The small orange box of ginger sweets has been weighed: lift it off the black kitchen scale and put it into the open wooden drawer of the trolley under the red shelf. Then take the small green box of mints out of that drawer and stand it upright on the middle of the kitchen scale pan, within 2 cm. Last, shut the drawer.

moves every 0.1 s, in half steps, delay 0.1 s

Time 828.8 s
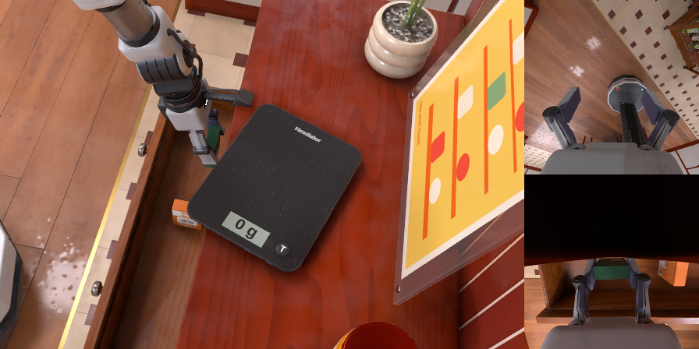C560 R500721399534594495485501401048e448600383 L418653531500600500557500418096e360561490

R465396473
R471398465
R473398462
R473398462
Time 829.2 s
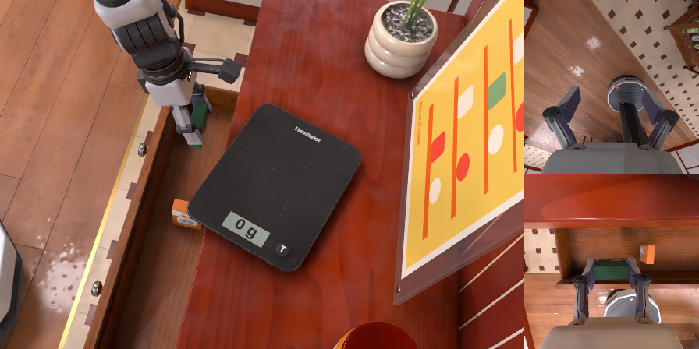C560 R495700393534594495485501401048e446578376 L418653531500600500557500418096e360562491

R475398462
R477398462
R481400461
R501406454
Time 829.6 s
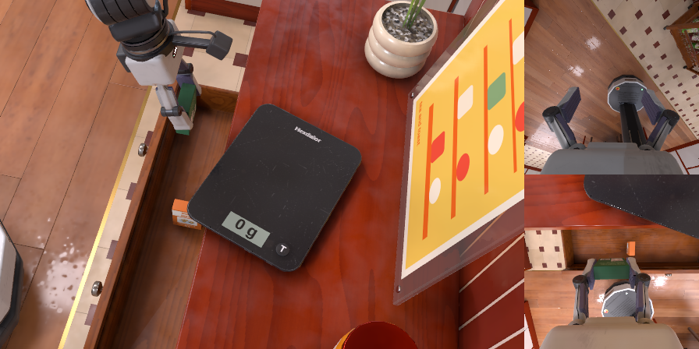C560 R491676385534594495485501401048e442559363 L418653531500600500557500418096e360562491

R525416449
R554440445
R576466446
R590486448
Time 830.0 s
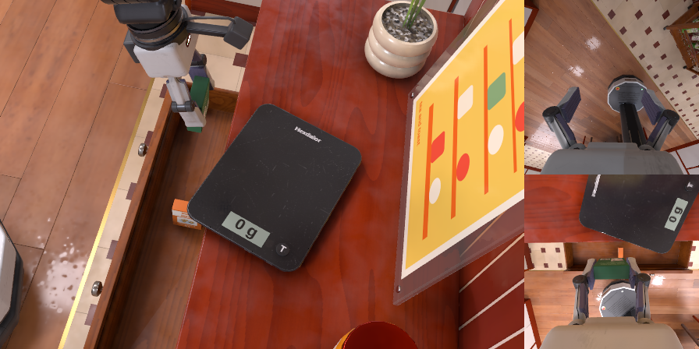C560 R501666376533594496485501401048e442555347 L418653531500600500557500418096e360562491

R596496451
R591500454
R583502457
R563514467
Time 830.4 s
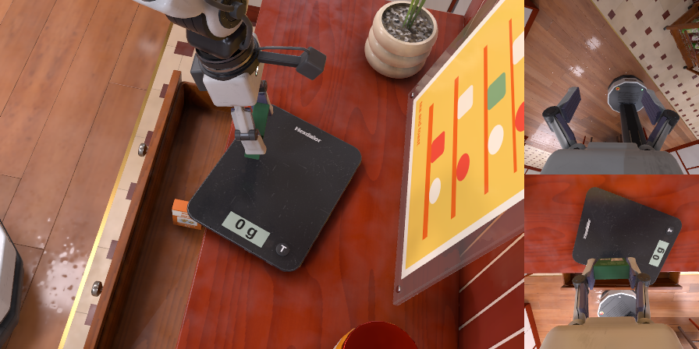C560 R522667365532594495484500401048e447564342 L418653531500600500557500418096e360562491

R542528478
R522532489
R507524497
R498510500
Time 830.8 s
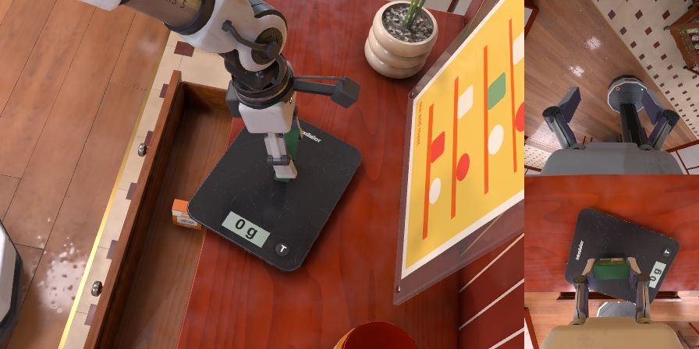C560 R527674363533594495484500401048e451572343 L419653531500600500557500418096e360561491

hold
R494498499
hold
hold
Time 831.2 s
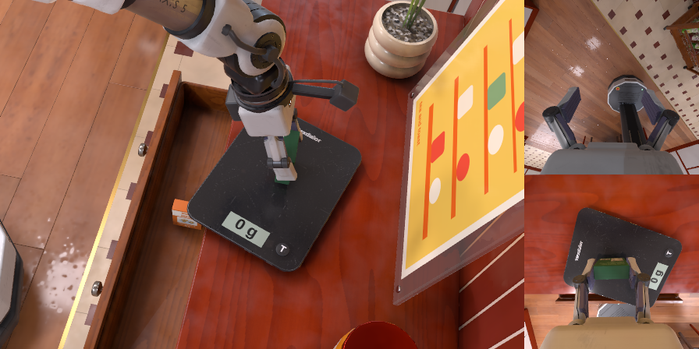C560 R527674363533594495484500401048e451572343 L418653531500600500557500418096e360561491

hold
hold
R497496504
hold
R496496501
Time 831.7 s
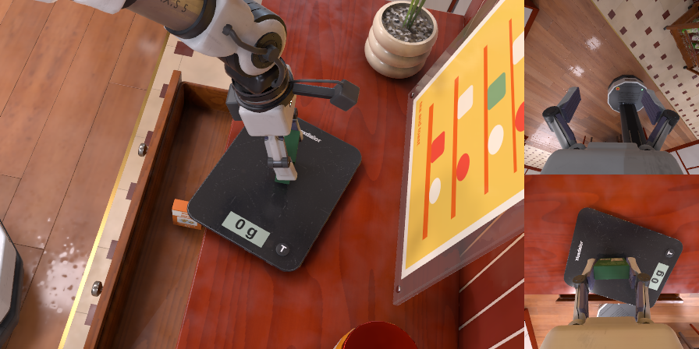C560 R527674364533594495484500401048e451572344 L418653531500600500557500418096e360562491

hold
hold
R496498499
R496502499
R496506499
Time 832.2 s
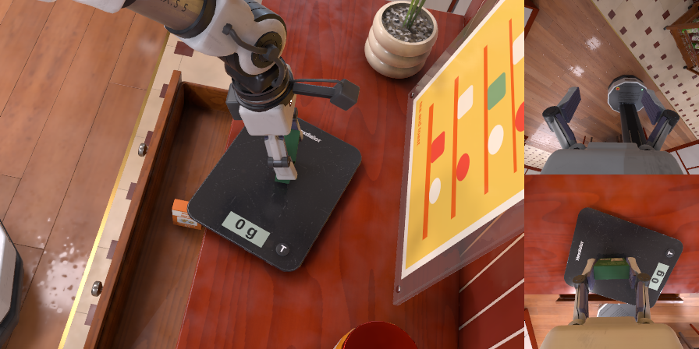C560 R527674364533594495484500401048e451572344 L418653531500600500557500418096e360562491

R496506501
R496506501
R496506499
R496496499
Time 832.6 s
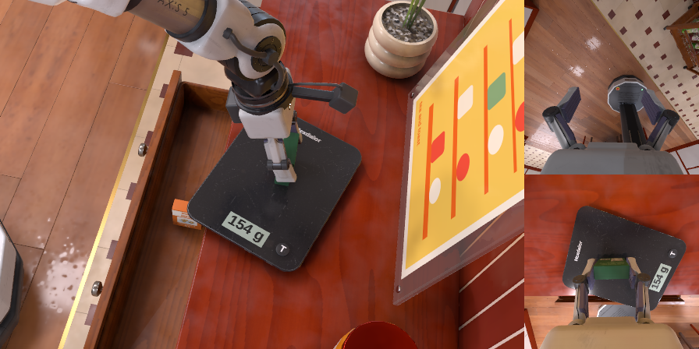C560 R527676364534594495484500401048e451573344 L418653531500600500557500418096e360561491

hold
hold
hold
hold
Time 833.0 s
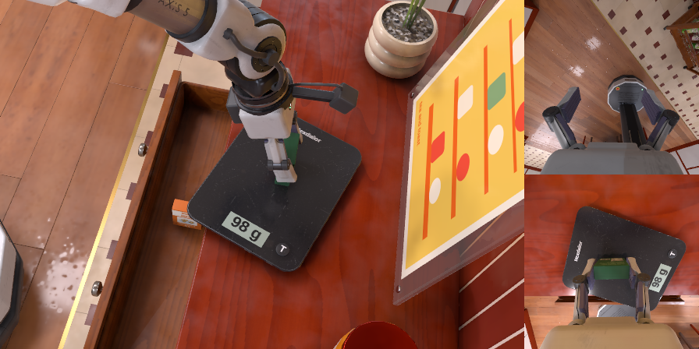C560 R527676364533594495484500401048e451573344 L418653531500600500557500418096e360562491

hold
R496498501500500500526
R496498499
hold
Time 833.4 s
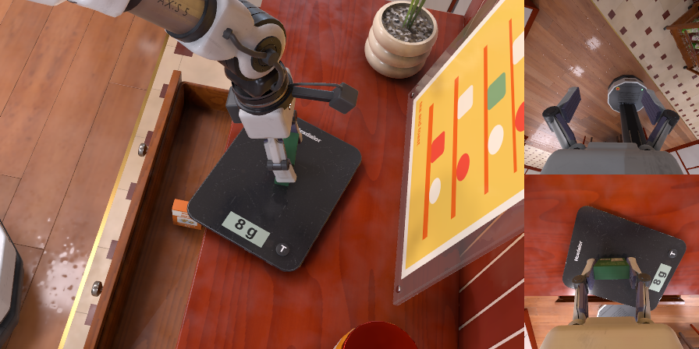C560 R527676364533594495484500401066e451573344 L418653531500600500557500418096e360561491

hold
hold
hold
R471492506
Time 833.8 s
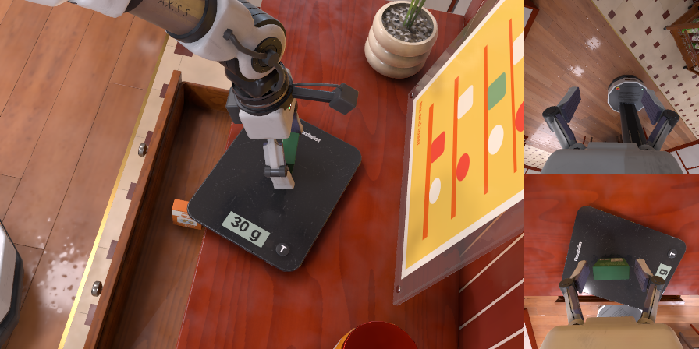C560 R527676364533594495484500401074e451573344 L418653531500600500557500418096e360562491

R442486510
R413484514496496497500
R395486513493492495500
R389494514487484494500
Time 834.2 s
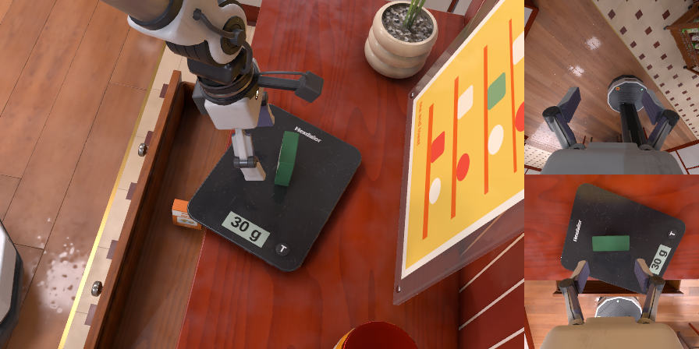C560 R509673366537593493489497401074e447563341 L418653531500600500557500418096e360562491

R391504513481476491500
R395512511477472491500
R398518510477470491500
R404524508475470490500
